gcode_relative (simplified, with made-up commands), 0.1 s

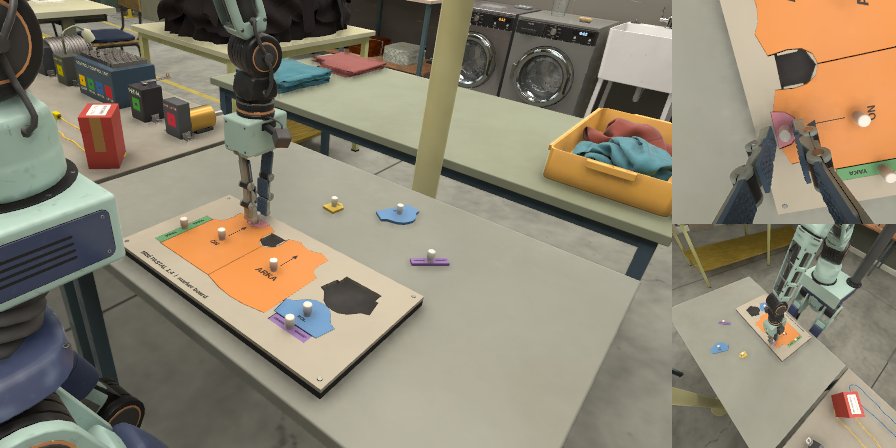R 435 50 39, 0 0 -100, -100 -5 0, 22. Base. Camera -113 -548 498, 68 51 -52, 63 -77 7

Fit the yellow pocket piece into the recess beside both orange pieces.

G91 G1 X9.9 Y-2.3 Z11.9 A0.0 B-0.1 C-2.0 S50.1
